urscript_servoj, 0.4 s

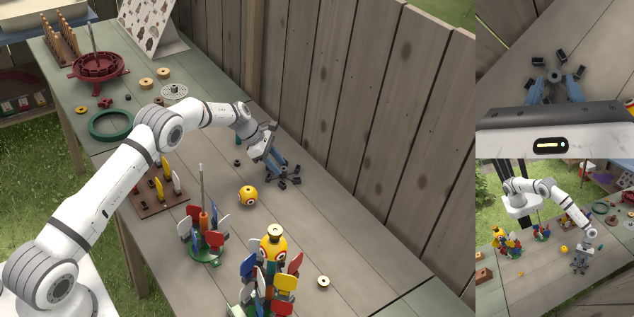R joints -24 67 57 -49 55 103, 805 179 889, 42 -49 -76, -76 -65 0, 40. Torso joints 541. Base. Camera 98 -665 1939, 40 61 -68, 84 -54 1
servoj([-0.4176, 1.1684, 0.9871, -0.8579, 0.9594, 1.7899])
rq_move(163)
set_torso([0.541])
set_base([0.000, 0.000, 0.0000])

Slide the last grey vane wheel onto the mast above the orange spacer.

servoj([-0.3990, 1.2069, 0.9532, -0.8651, 0.9434, 1.7830])
